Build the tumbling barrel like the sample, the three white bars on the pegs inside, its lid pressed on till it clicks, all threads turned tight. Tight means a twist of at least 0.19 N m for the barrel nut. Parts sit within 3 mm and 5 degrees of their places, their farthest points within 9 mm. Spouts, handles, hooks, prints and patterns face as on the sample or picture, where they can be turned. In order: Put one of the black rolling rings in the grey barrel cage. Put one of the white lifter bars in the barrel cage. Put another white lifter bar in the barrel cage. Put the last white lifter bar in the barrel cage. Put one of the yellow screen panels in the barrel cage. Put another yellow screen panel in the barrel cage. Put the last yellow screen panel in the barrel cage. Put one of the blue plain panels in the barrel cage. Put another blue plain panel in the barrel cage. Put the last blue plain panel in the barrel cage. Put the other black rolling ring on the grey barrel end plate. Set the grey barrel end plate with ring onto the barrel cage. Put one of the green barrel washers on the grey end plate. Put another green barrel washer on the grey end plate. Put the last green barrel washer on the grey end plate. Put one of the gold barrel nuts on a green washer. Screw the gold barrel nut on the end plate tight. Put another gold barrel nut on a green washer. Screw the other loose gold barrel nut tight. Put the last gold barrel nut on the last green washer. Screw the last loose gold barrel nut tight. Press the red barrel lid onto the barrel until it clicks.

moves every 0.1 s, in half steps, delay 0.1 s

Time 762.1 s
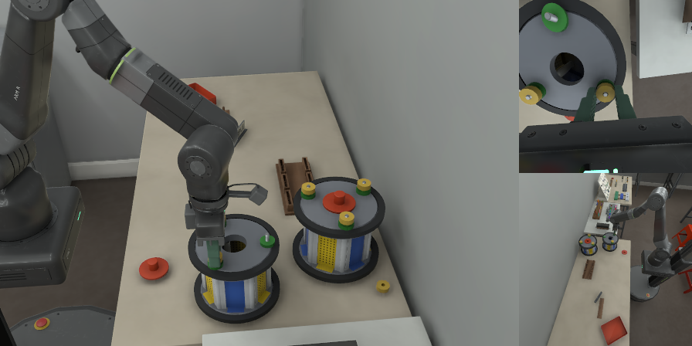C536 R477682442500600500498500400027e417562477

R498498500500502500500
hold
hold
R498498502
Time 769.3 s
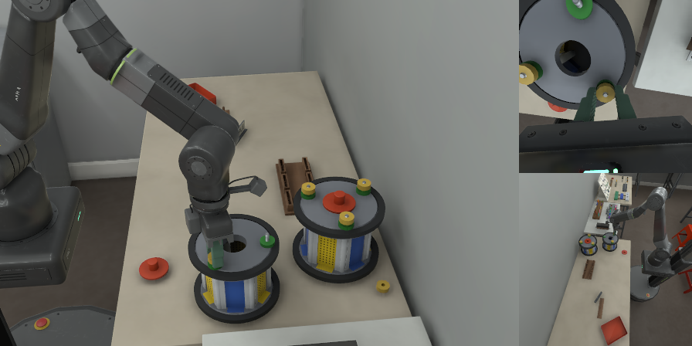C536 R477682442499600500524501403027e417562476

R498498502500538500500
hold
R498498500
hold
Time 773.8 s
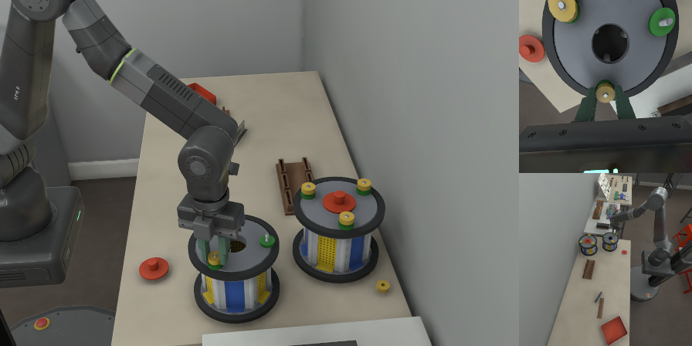C536 R477682442500600500594500466026e417562477

hold
R498510502
R498502502502506500512
R498500502
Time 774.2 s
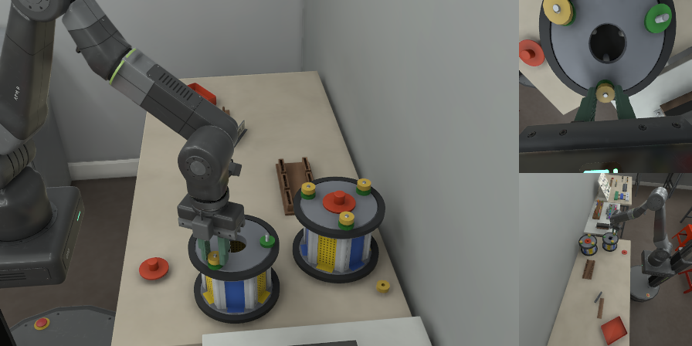C536 R477682442500600500593500463026e417562477

R498498502500504502500
hold
hold
hold
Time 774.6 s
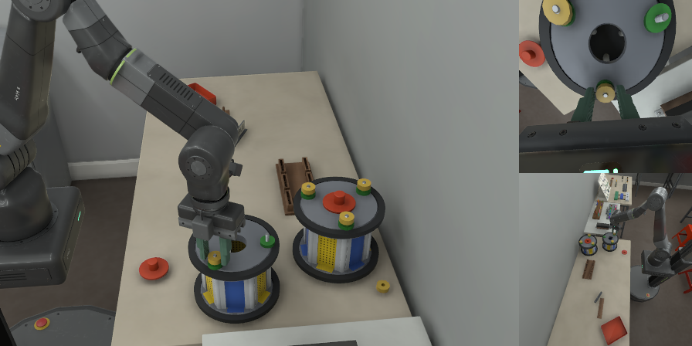C536 R477682442500600500593500462038e417562477

hold
hold
R498476500
R500456500500496500506
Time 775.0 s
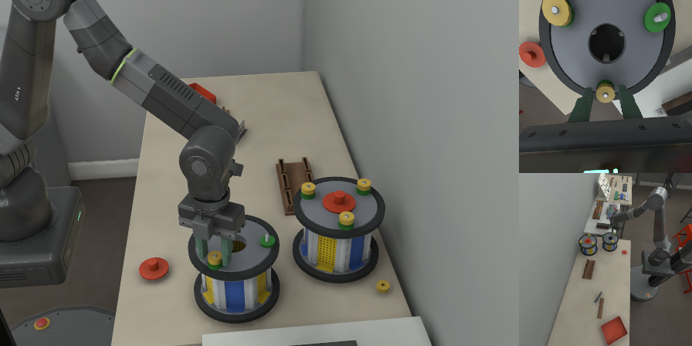C536 R477682442499600500592501461038e417562477

R512458501498484500500
R526474502494472501500
R534488503492466501500
R534492503494464501500
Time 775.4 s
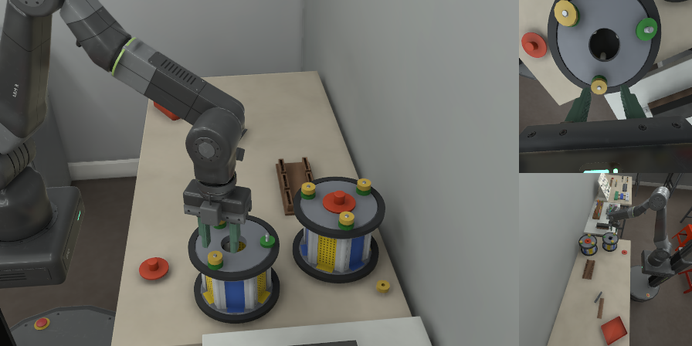C536 R481674442499600497597500475044e415560478

R532494503494464500500
R532496503492464499500
R534498501492464499500
R534500501494464500500
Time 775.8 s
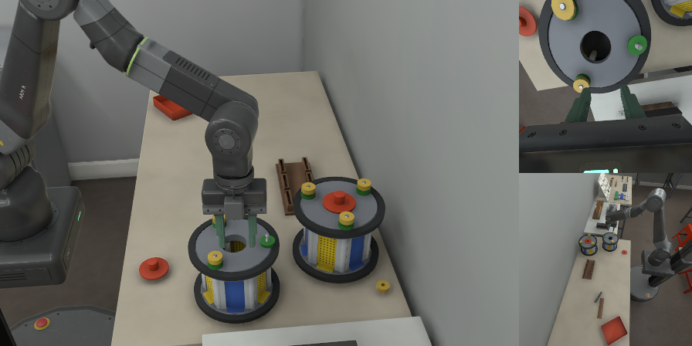C536 R489674442500600491600500502044e419562480

R534498503494464498500
R534498503492464497500
R536498503492464497500
R536500503492464497500
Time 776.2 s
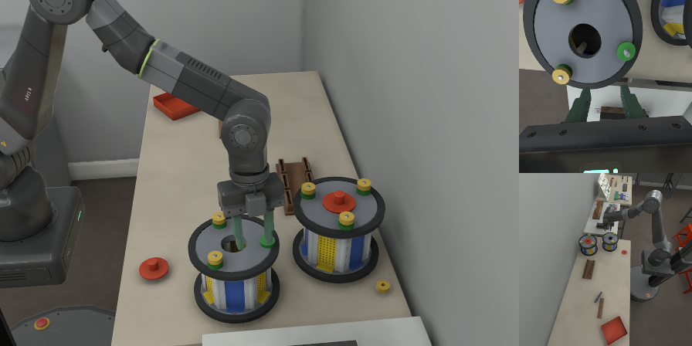C536 R497674443504599487595500530044e423565481

R534500503494464498500
R534500503494464496500
R536500503494464496500
R536500503494464496500
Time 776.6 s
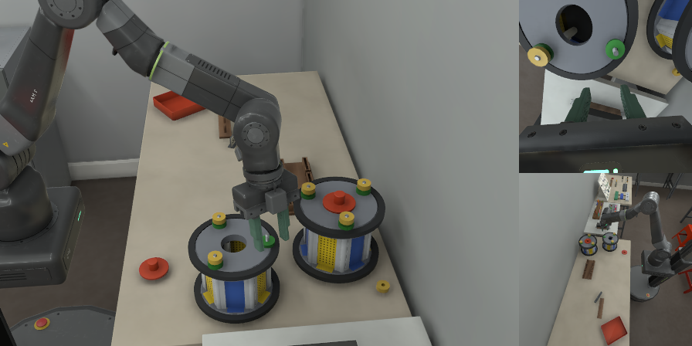C536 R505674443510598484584500555044e426567481

R536500503495464494500
R536500503495464494500
R536500503495464494500
R536502505497464494500
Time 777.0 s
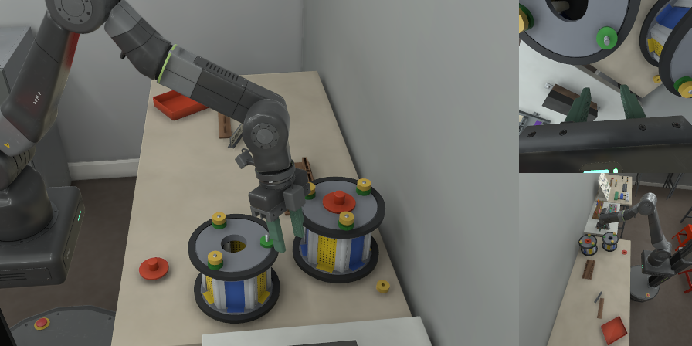C536 R513674444518597484565500576044e429569482

R536502505497464494500
R536500505497464494500
R536500505497464494500
R534500505497466494500
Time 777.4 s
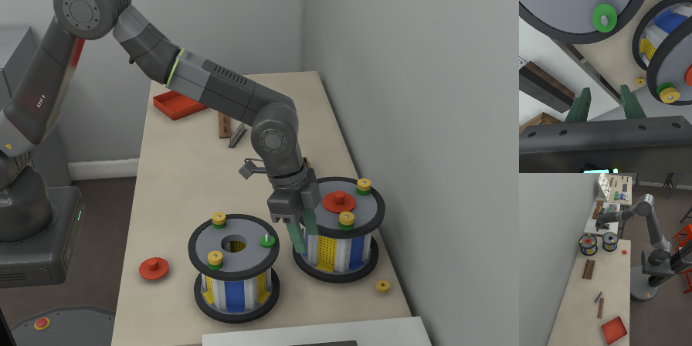C536 R522675445526596488542500591044e431571481

R520500504498478496500
hold
R496498502500500498500
hold
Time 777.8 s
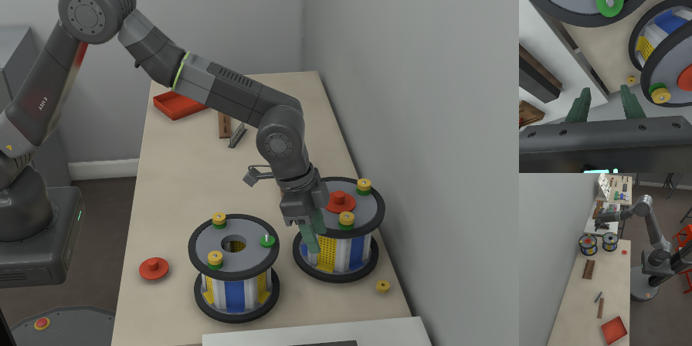C536 R526675445530595490530500595044e433573480

hold
R516500503500486498500
R532502505499470494500
R538502505499464494500
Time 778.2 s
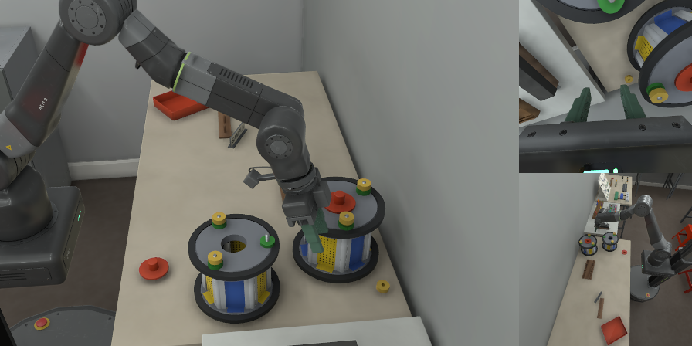C536 R528675445532594493523500597044e434573480

R536500507499462494500
R536502507501462492500
R534502507501464492500
R534502507501464492500
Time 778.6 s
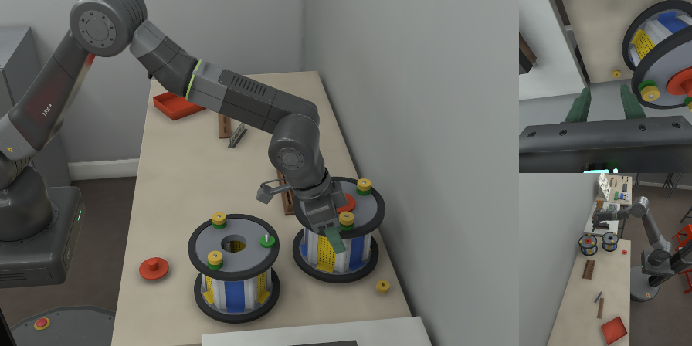C536 R536676447538593502494500600044e438577478

R534500507501464492500
R533502509503464492500
R533502509503464492500
R533502509503464492500
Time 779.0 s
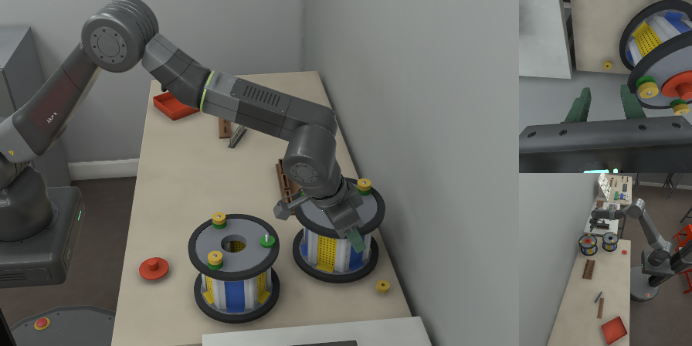C536 R544677448541590514468500595044e442583474

R533502509502464494500
R531502509502464494500
R531504509505464492500
R531504509505464492500
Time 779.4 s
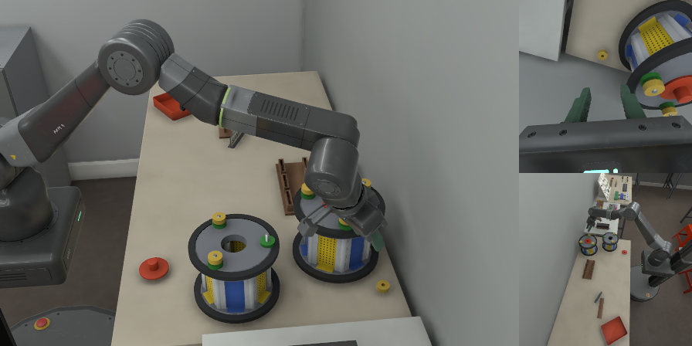C536 R552678450539588527443500582044e448592471

R531506509504464494500
R529506508504464494500
R530510506506466495500
R522524506504472496500
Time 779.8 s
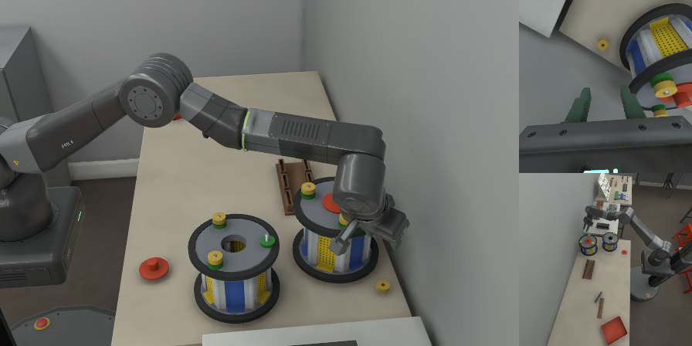C536 R559680451533585540423500563044e455605466

R514548505502482498500
R506572504502492498500
R500594504
R499596510
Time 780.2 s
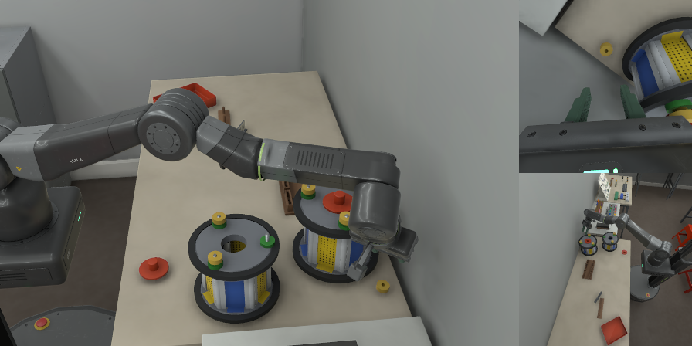C536 R562693452529584546416500554044e461620464

R503584516
R502564520
R502544522
R501520514
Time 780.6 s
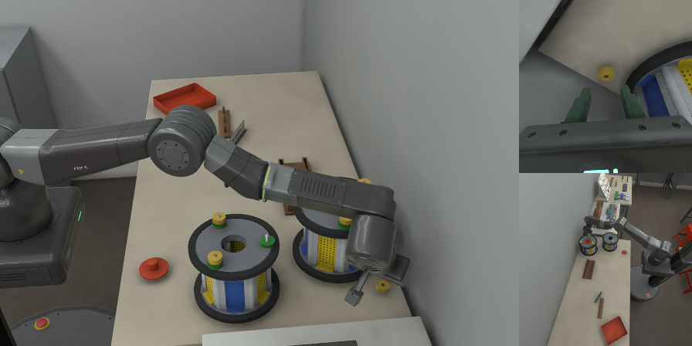C536 R563710455529584546416500554044e464629464

hold
hold
R498496502
hold
hold
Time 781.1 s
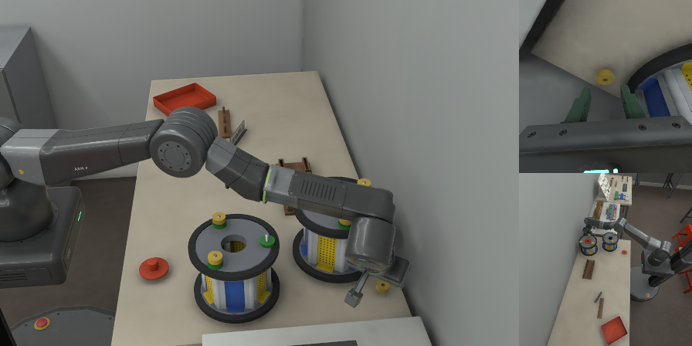C536 R563712456529584546416500554044e464631465

R498514502
R498528502500498500500
R498528502
R498516502500500500460
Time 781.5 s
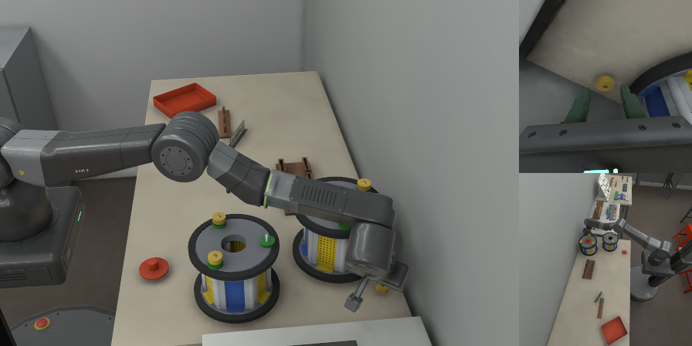C536 R563716456529584546415500553044e465633465

R496508502498500500460
R498502502498500500460
hold
R498498502500500500474
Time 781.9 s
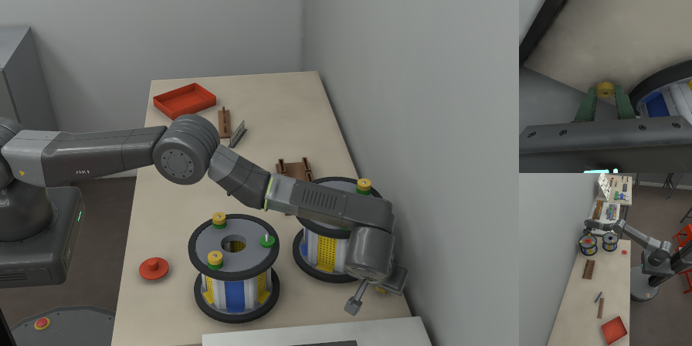C536 R563718456529584546415500553025e465635465

hold
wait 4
R496478496
R495454490
R494426481
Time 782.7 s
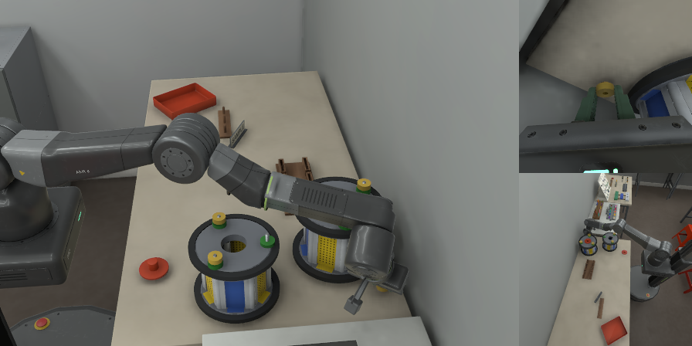C536 R563715455529584546415500553025e465634465

R492410479
R493398485
R492396497500498500500
R480402504500492500500
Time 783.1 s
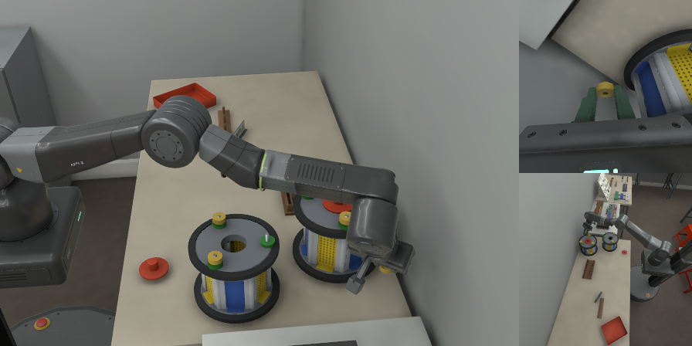C536 R561695452529584546415500553025e462624463

R461412507500482500500
R439428509500474500500
R425446510500468500500
R421460510502466500500
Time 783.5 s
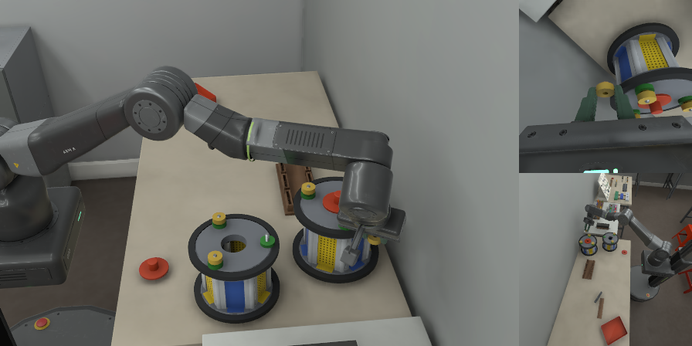C536 R554680453523584549410500543025e457610464

R421470510502464502500
R421478510500464502500
R419482509498464500500
R419484509500464500500
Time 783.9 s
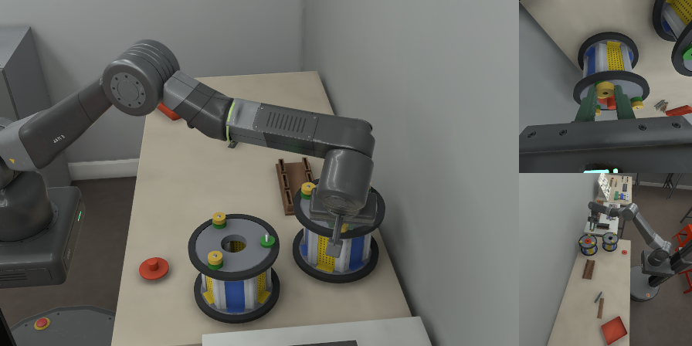C536 R535672455508584554401500515025e450598464

R419486507500464500500
R421490506500464502500
R421490508500466502500
R421494508500466500500
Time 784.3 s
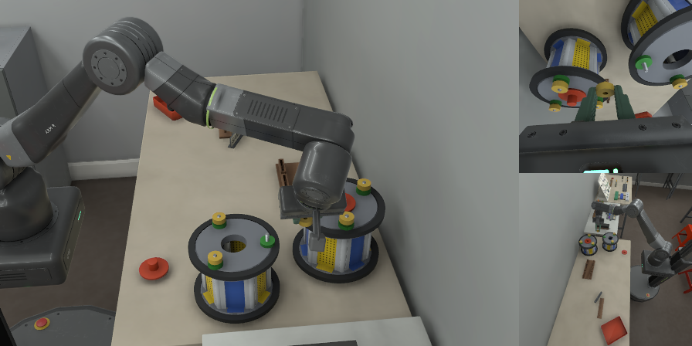C536 R518670456494584554401500488025e444588465

R421498506500466500500
R435504505500472500500
R453506504500478500500
R476504504
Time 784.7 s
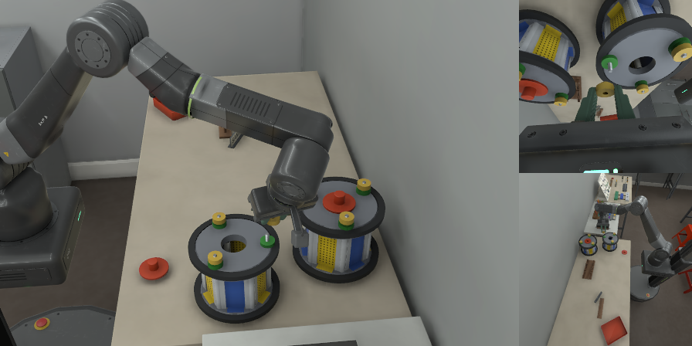C536 R503670457482584552406501466025e439582467

R492500503
hold
hold
R498512502498500500500
R498526502
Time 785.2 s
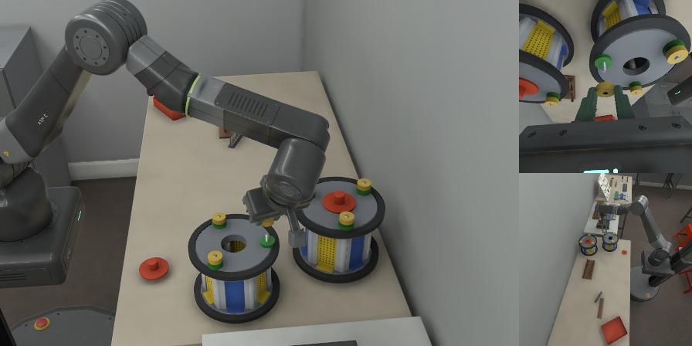C536 R501671457480584551407500463025e438581467

R498528502
R498524502
R498518502
R498514502
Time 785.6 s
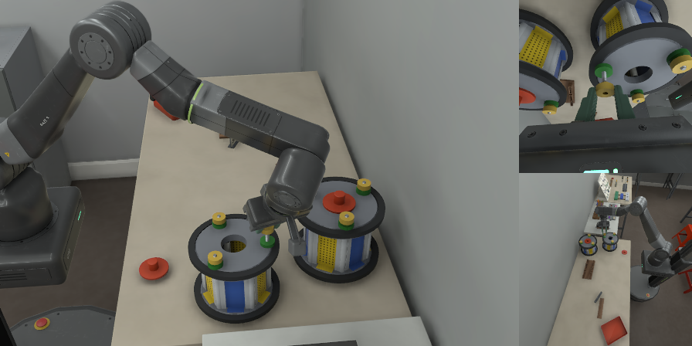C536 R501676457480584550407500463025e440583467

R498508502
hold
hold
hold
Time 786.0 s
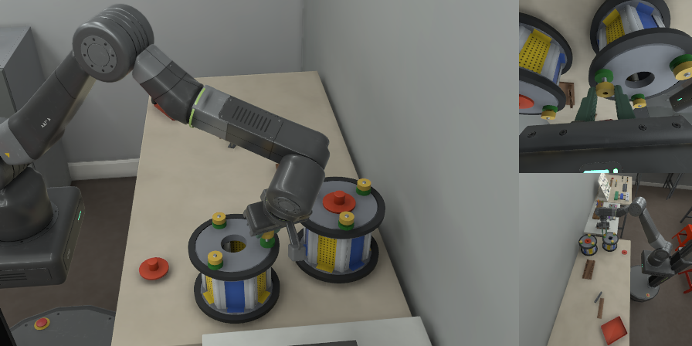C536 R501679457480584550407500463025e441584467

R498502502
R498508502
R498510502
R498508502
hold
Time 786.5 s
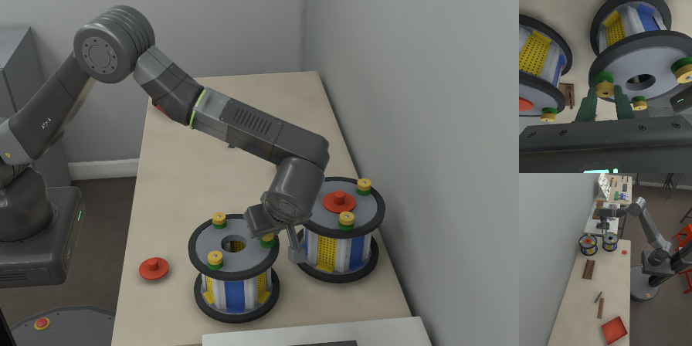C536 R501680457480584550407500463025e441584467

hold
hold
R498500502500500500513
hold
hold
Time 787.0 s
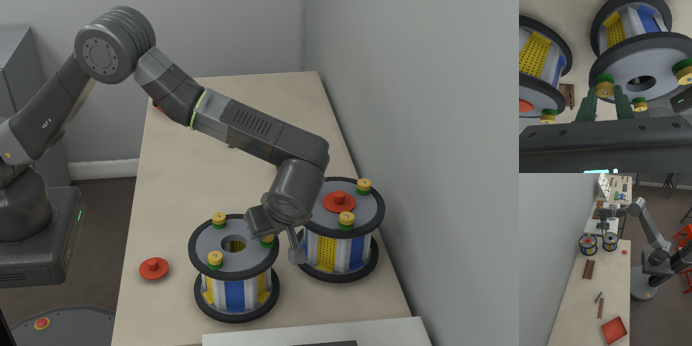C536 R501681457480584550407500463025e441584467

hold
R498500502
hold
hold
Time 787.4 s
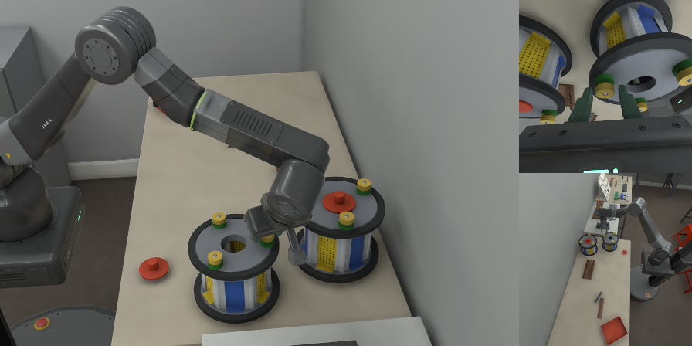C536 R501681457480584550407500463038e441585467

hold
R498498500488500495500
R498498500477500492500
R498498502471500490500
R500500500471500488500
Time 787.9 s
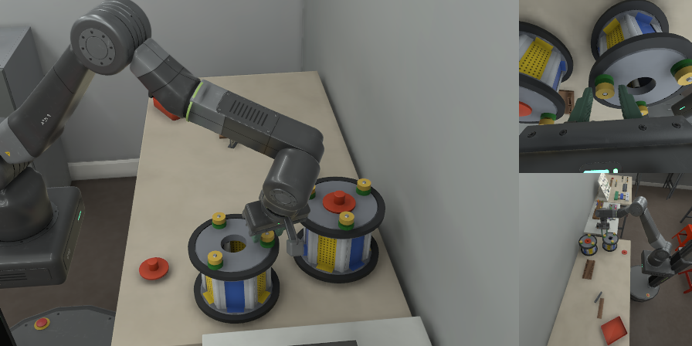C536 R501681457483590541407499463038e440582469

R500498500471498488500
R498498498469500487500
R498498500469500487500
R500498498469500487500
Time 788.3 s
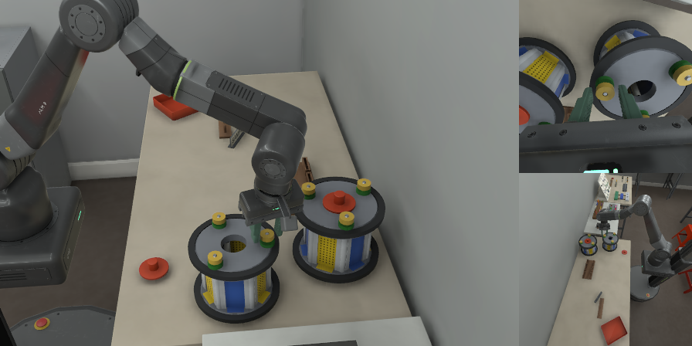C536 R501681457492598519407500463038e434575476

R500498498473500490500
R498498500477500490500
R498498500487500493500
hold
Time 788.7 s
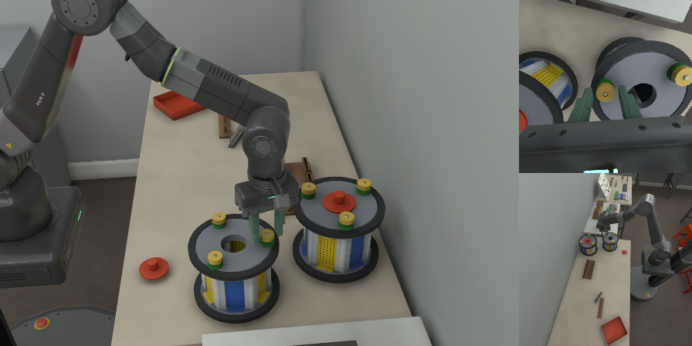C536 R501681456500600501407500463038e430570482

hold
hold
R498498500500484502500
R498498500498468500500
R498498502500452500500
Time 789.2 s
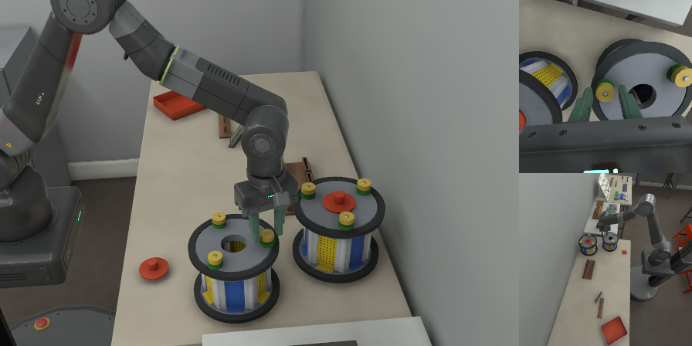C536 R502681456500600500409500459038e430570483

R498498502500444500462
R498498500500450500500
R498498502500460500500
R498498502500478500500
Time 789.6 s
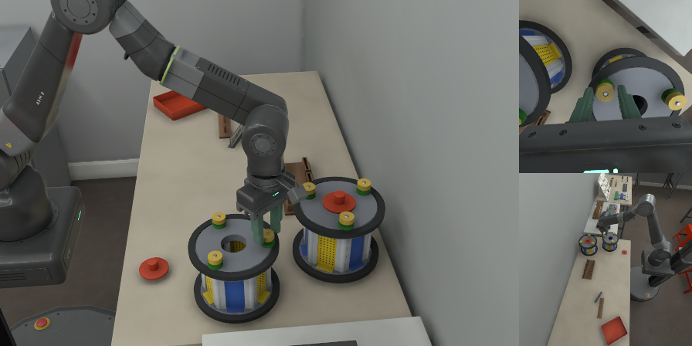C536 R502681456500600500430500428027e430570483

hold
hold
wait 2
R498498500500524500500
R498498500500552500500
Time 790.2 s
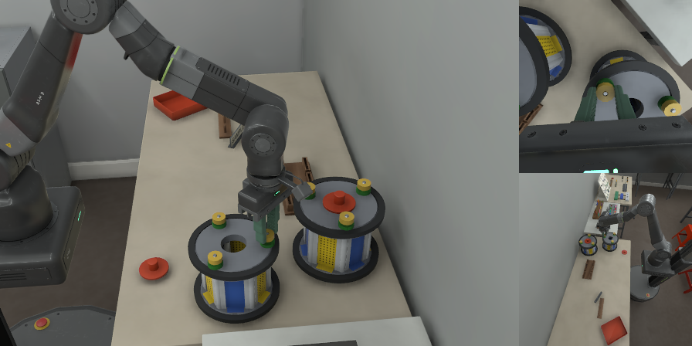C536 R501681456500600500437500422026e430570483

R498498500500578500500
R498498500500594500500
R498498500500602500500
R498498500500604500500
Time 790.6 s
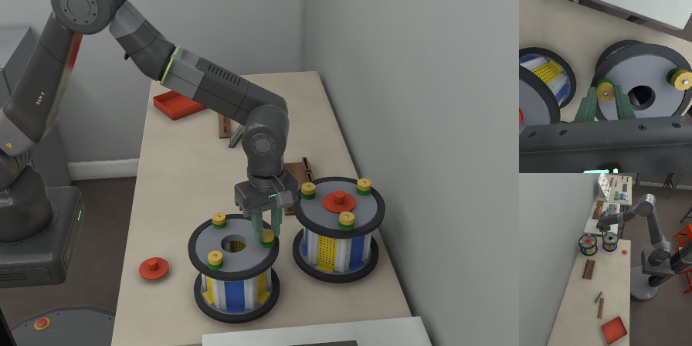C536 R502681456500600500406500466026e430570483

R498498500500602500500
R498498500500602500500
R498498500500604500500
R498498500500604500500
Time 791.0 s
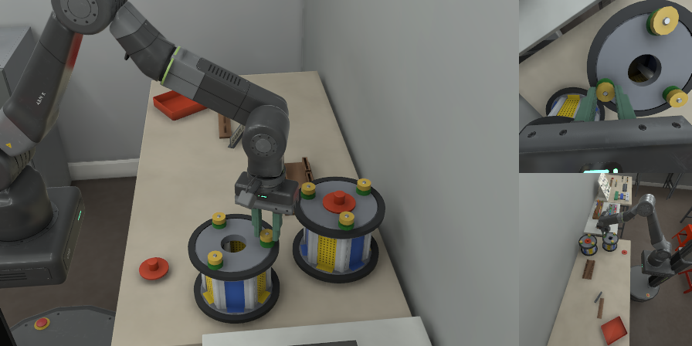C536 R502681456500600500409500541026e430570483

R496498502500602500500
R496498502500602500500
R496498502500602500500
R496498502500604500500
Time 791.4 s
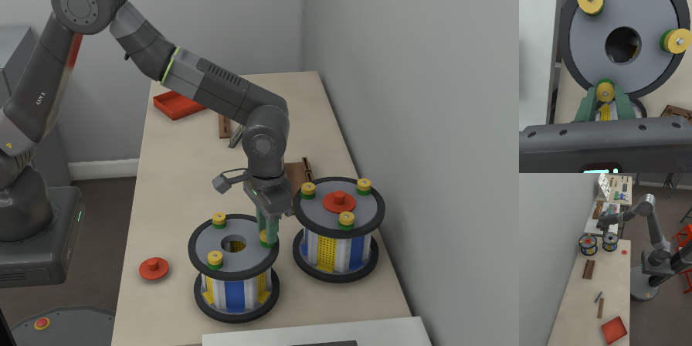C536 R502681456500600500464500593026e430570483

R496498502500604500500
R496498502500602500500
R496498502500602500500
R496498502500604500500
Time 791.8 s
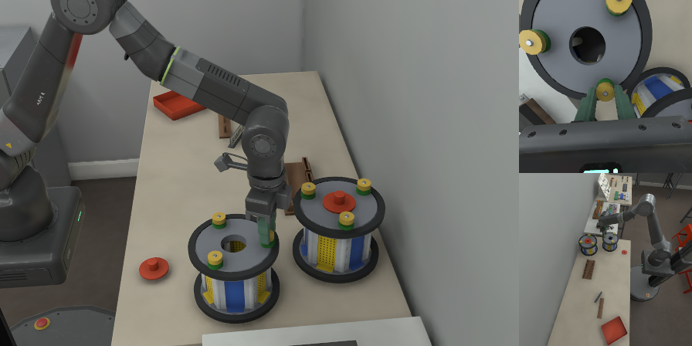C536 R502681456500600500540500591026e430570483

R498498502500604500500
R498498502500602500500
R498498502500602500500
R498498502500602500500
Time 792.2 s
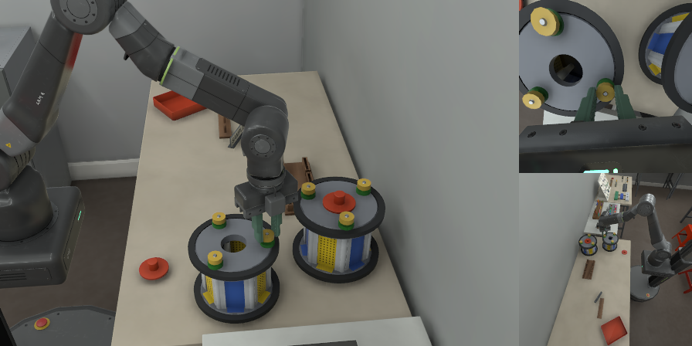C536 R502681456500600500593500537026e430570483

R498500502500604500500
R498500502500604500500
R498500502500602500500
R498500502500602500500
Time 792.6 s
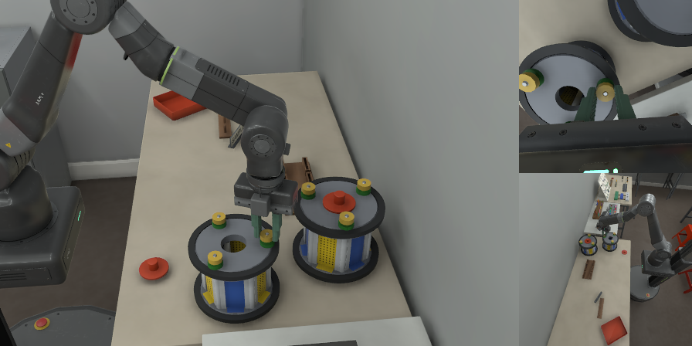C536 R502681456500600500592500460026e430570483

R498500502500604500500
R498500502500600500512
R500500502500586500500
R500500502500566500500
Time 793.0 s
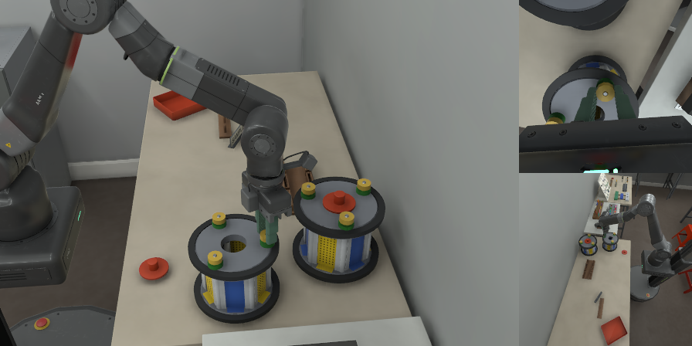C536 R501681456500600500539500408026e430570483

R500498502500536498500
R500498502500512498500
R498498500500502500500
hold
